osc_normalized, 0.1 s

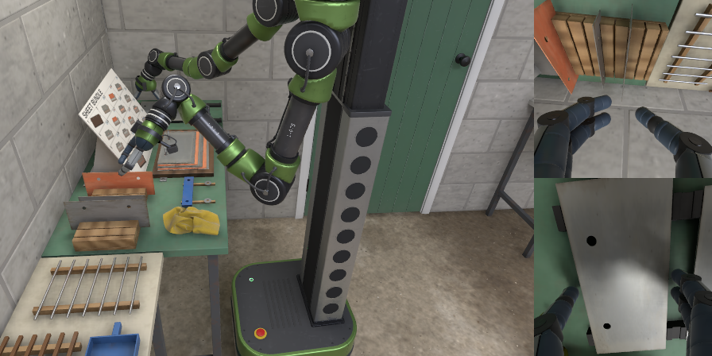R 560 -698 830, 0 0 -100, -100 5 0, 112, tips 0 -63 149, 12 65 149, -12 66 149. L 537 105 1020, 61 -3 -79, 6 100 1, 28, tips 0 23 145, 12 -22 146, -12 -21 147. Base. Camera 336 1022 1583, -16 -81 -56, -99 16 5

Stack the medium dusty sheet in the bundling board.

[0.000, 0.000, 0.000, 0.000, 0.000, 0.000, -0.34, 0.000, 0.080, 0.009, 0.000, -0.057, 0.007, 0.000, -0.060, 0.008, 0.000, 0.000, 0.000, 0.000, 0.000, 0.000, 0.55, 0.000, 0.000, 0.000, 0.000, 0.000, 0.000, 0.000, 0.000, 0.000, 0.000, 0.000, 0.000]
